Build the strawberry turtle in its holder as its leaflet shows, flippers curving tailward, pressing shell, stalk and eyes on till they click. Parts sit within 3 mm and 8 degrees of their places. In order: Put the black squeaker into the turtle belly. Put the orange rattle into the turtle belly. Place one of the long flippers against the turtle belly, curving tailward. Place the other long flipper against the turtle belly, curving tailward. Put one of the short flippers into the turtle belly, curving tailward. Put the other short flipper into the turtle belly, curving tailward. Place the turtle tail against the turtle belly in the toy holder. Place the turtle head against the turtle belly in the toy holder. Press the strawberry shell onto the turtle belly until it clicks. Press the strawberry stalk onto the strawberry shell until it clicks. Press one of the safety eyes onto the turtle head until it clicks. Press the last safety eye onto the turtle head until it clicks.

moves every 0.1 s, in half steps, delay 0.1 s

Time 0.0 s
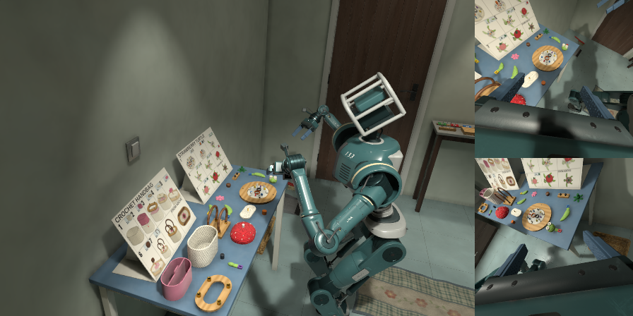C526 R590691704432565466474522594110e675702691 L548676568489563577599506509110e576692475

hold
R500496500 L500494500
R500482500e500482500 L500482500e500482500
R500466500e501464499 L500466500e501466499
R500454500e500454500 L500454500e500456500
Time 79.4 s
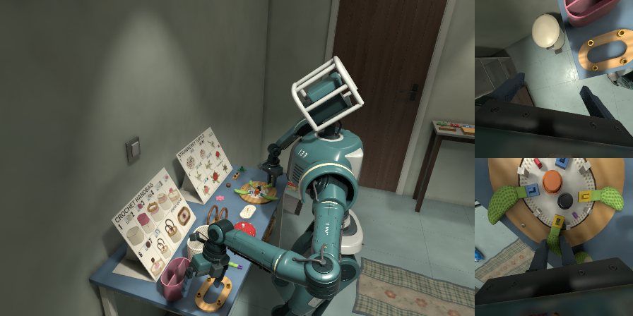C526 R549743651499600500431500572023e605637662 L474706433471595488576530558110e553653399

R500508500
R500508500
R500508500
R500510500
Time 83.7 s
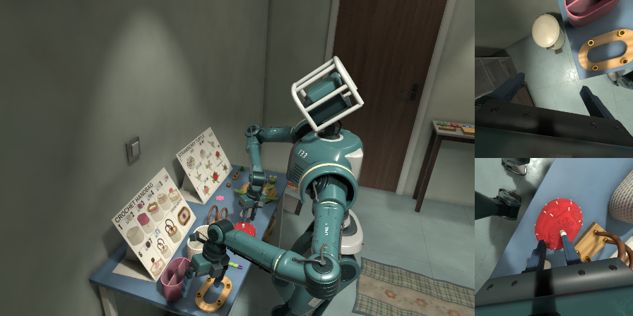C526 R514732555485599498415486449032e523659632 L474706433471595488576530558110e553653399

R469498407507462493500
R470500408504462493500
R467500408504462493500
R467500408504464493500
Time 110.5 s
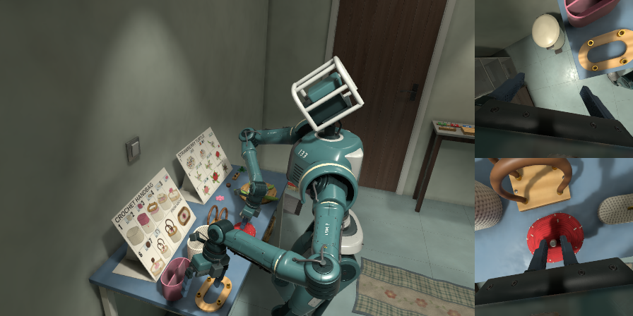C526 R510738555473596509534500594021e516658619 L474706433471595488576530558110e553653399

hold
hold
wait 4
R500492500
R500480500
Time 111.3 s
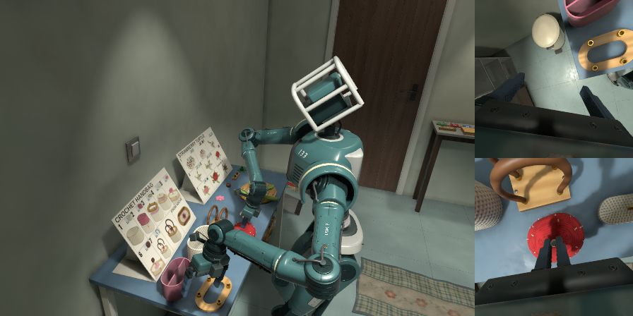C526 R510738555473596509534501594011e516658619 L474706433471595488576530558110e553653399

R497458500
R499434499e493454507
R499412499
R499400501
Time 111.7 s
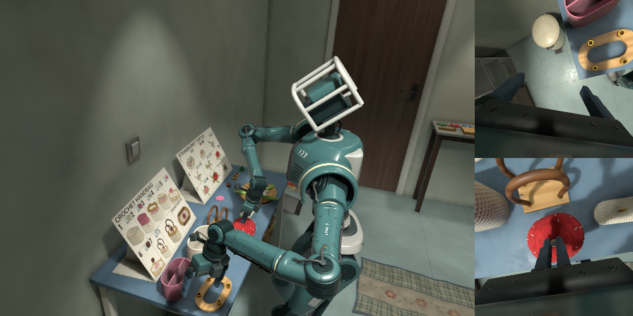C526 R510729555473596509534501594011e515652621 L474706433471595488576530558110e553653399

R498396517
R495404538
R493424564499502499500
R490454588501504499500e565462586
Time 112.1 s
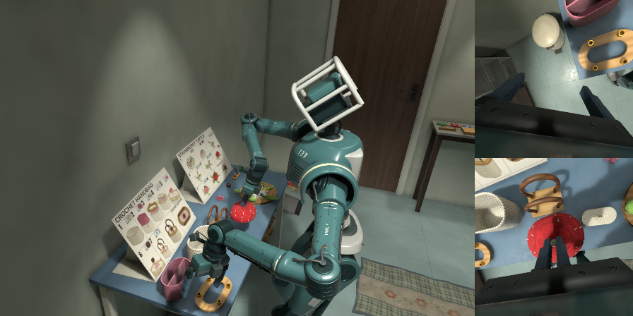C526 R509708559473596509534500594011e517640627 L474706433471595489576530558110e553653399

R489478604501506499500e582478591
R488492608500506500500e595492589
R489498609e606500586
R489500609501504501500
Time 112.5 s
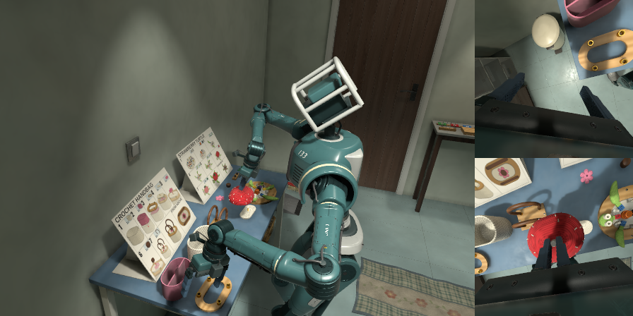C526 R507701579474596510537500593011e535634647 L474706433471595489576530558110e553653399

R494502611
R498500609501504499500
R511500610500506500500
R526500605501506501500
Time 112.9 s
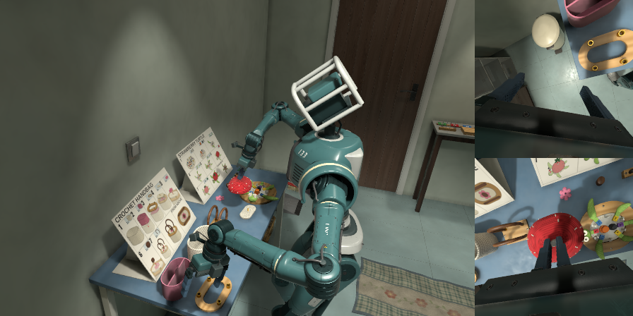C526 R505702603475596511539500592011e559636660 L474706433471595489576530558110e553653399

R544498600503504500500
R558498591501504499500
R566502585500504500500
R572508582500504500500e636528478
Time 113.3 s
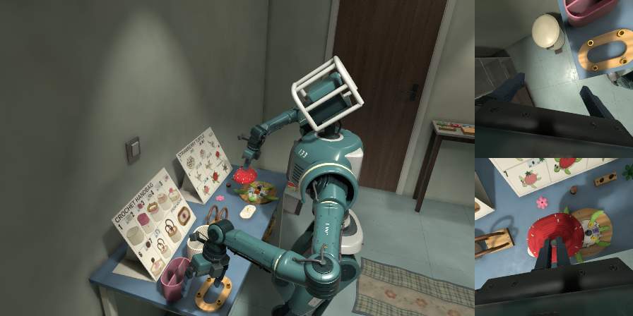C526 R514701624475596512542500591011e587640665 L474706433471595489576530558110e553653399

R570524575501504499500
R560550562501504499500
R542570546
R521578525501502501500
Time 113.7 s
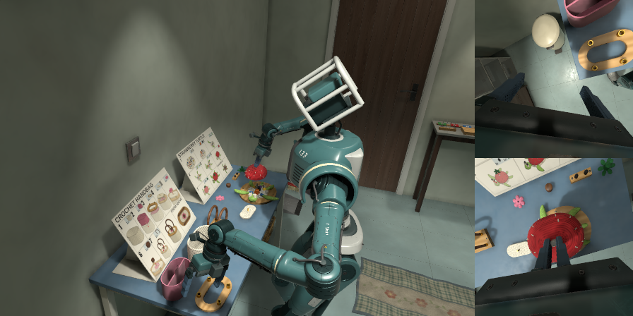C526 R526705638475596512545500590011e612644659 L474706433471595489576530558110e553653399

R507574507e486500503
R503564500500500500500e476500508
R500548500e479500508
R500532500e480496507
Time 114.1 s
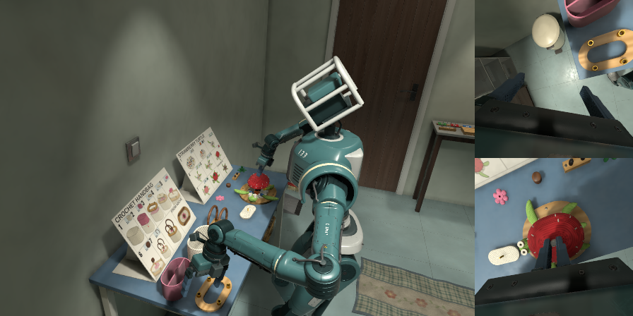C526 R531723643475596513546500589011e611644659 L474706433471595488576530558110e553653399

R500518500e487494505
hold
hold
hold
